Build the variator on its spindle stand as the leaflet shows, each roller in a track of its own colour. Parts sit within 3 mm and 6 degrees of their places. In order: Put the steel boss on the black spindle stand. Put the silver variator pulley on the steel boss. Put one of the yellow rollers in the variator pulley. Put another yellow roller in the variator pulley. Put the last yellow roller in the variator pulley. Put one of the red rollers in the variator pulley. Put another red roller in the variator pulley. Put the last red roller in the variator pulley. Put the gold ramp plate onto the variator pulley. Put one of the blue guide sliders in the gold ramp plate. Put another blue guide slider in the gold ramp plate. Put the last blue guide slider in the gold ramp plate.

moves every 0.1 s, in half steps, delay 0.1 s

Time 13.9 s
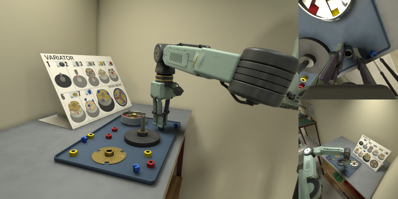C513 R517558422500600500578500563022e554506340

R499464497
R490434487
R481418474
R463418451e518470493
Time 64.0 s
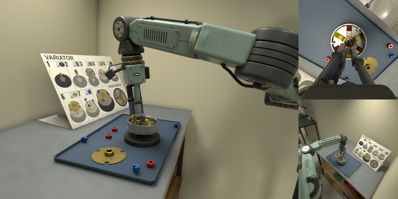C513 R494543398514599504529500404013e556499340

R498520499
R498516499
R500512500
hold
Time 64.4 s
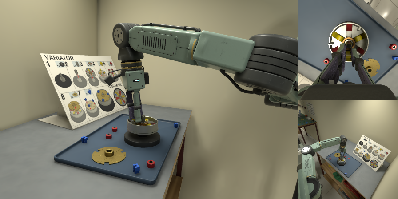C513 R494547398514599504529500404013e555501339

hold
R500500500
hold
R500500500500500500510
R500500500500500500504
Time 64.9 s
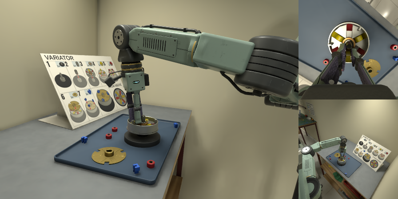C513 R494548398514599504529500404013e555502339

hold
hold
hold
hold
R500484500e504484502
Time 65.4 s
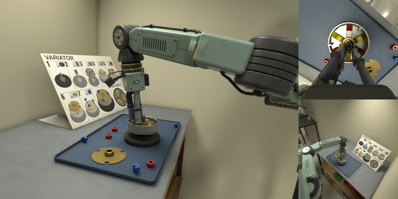C513 R494547398514599504529500404017e556502339

R499466502498498504514
R490450509495492515500
R477448518491484526500
R460468533486476537500e500454520
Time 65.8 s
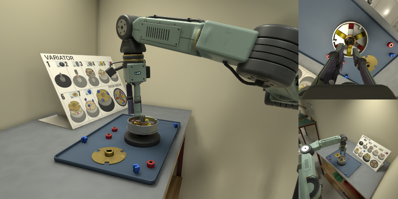C513 R492538400503600501535500406029e557495341

R448498545481472544500e489458530
R439520550476472544500e473472541
R439534550476474544500e456504546
R448556543476474540500e451520546
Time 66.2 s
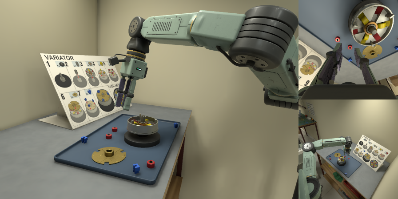C513 R480541409473595483553499415031e551490349

R462572532478478534500e457520544
R479566519486486522500e469518530
R492548508e485512513
R500526500499498502500e495508502
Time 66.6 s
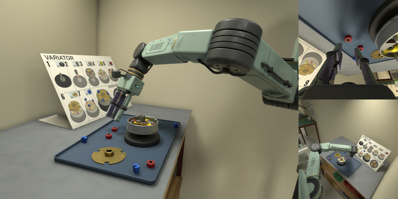C513 R474554414461587469562500422031e545493356

hold
hold
hold
R500506500
R500512500
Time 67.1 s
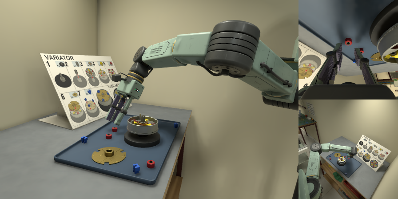C513 R475555414461587469563500422031e544494355

R499518502
R499520502
R500518500
R500514500
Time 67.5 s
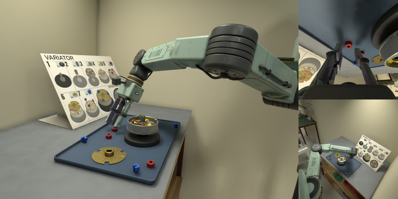C513 R475559414461587469563500422031e544496355

hold
R500502500
R500500500499500502485
hold
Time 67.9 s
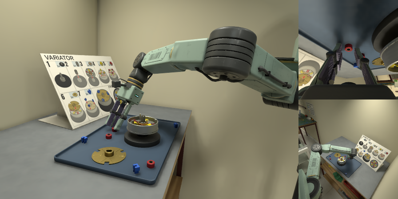C513 R475560414461587469563500422031e543497355

hold
hold
hold
hold
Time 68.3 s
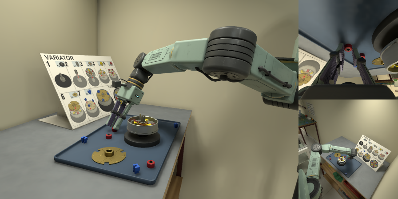C513 R475560414460586469563500422019e543497355

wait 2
R501496498505500493500
R499494497510502487500
R499494497519500478500
R499496497525500467500
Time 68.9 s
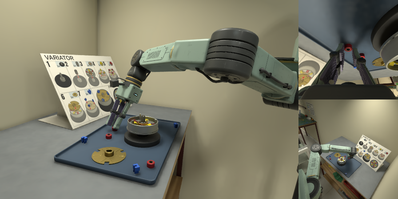C513 R475559414469592476562500422019e544499354

R498496495529500463500
R498498495532500462500e495530496
R498502495531500463500
R499502497529500464500
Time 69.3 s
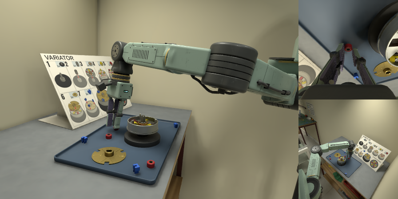C513 R474559413496600498562501422019e543505353

R499506497521500472500
R498506499512500483500
R497506497505500493500
R495506496
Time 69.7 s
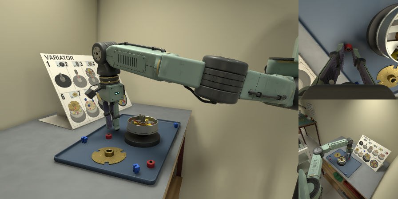C513 R474560412511599509562500422020e540510355

R492506494
R491508492
R491510492
R493510495500500500510
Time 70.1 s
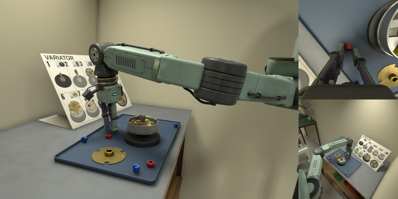C513 R472561411511599509562500422020e540511355

R495508498500500500505
hold
hold
R500498500
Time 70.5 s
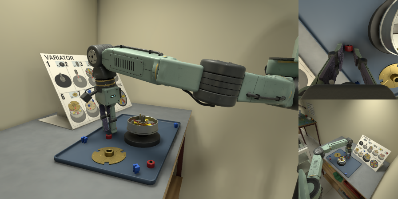C513 R471562411511599509562500422025e540512356

R500492500499496502500
R503486499497488501500e503482499
R505480498497458503500e509480489
R507480499496428505500e518476479
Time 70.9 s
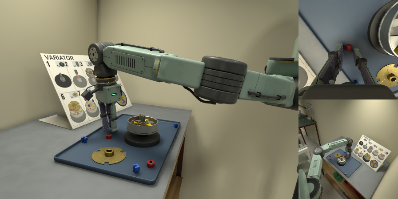C513 R472559411508599509573500431025e541509354

R509488500494410504500e520476478
R511494500493404501500e518476484
R511498500493402501500e514476489
R509498500491402500500e508476497
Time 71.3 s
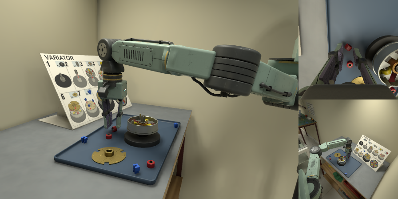C513 R474557410500600506600500493025e545504351

R509498500492402499500e502474505
R508500501493410497500e500476509
R505500502495430498500e498482510
R502500501498456499500
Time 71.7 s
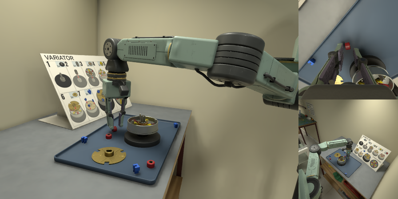C513 R476557411499600500584501554025e545499352

R502500501501478498500
R501500498
hold
hold
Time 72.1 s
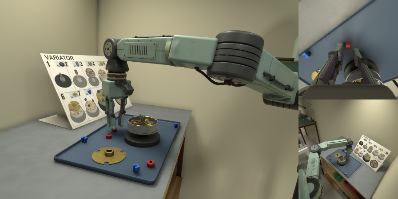C513 R476557410500600500578500562025e545499352

R498504499500504500500
R498510499500508500500
R498512499500508500500
R500512500
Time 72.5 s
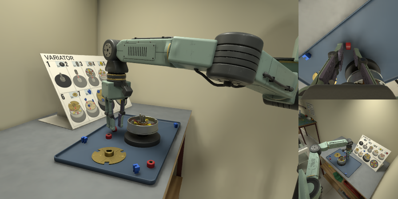C513 R475559410500600501581500559025e545500352

hold
hold
hold
R500500500500500500484
hold
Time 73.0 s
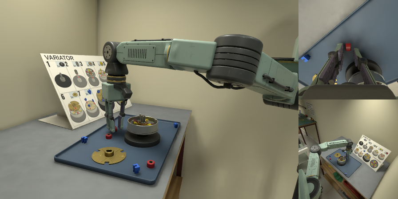C513 R476559410500600500581500559025e545500352

hold
hold
hold
hold
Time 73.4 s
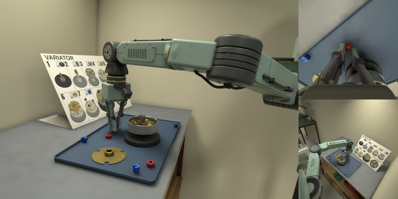C513 R476559410500600501581500559013e545500352

R500500500500500500495
R500500500500500500504
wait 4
R500480500
R505458498498498499500e507470505
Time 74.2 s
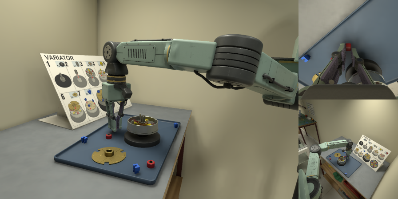C513 R476559410500600500581500559013e545500352

R524428491495496498500
R545410482492494494500
R574418471489490491500e538444484
R591448466488488488500e547452472
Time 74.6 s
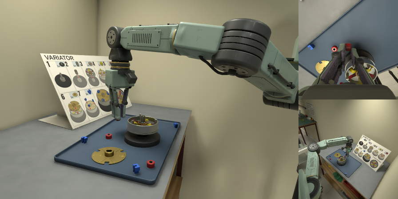C513 R482543408502600496579501562013e551489350

R573486473490490489500e535476476
R542512483493494490500e517494486
R518516493e501502498
hold
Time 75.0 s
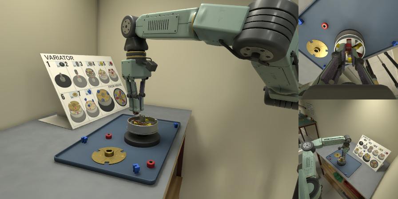C513 R495541403509599490575500566013e555486347

hold
hold
R500506500
R500510500
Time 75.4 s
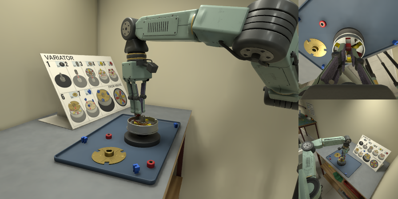C513 R496541403509599490575500566013e555486347

R500516500
R500518500
R500520500
R500520500
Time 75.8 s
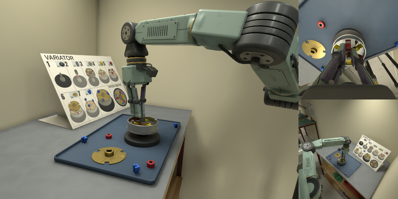C513 R496546403509599490575500566013e555488346

R500516500
R500512500
hold
hold
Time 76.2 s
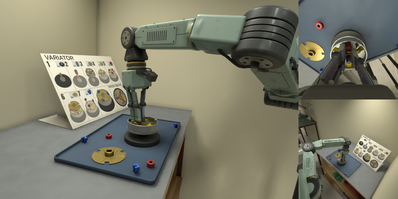C513 R496548403509599490575500566013e554489345

hold
R501500498498500499510
R501500498498500499504
R500502500
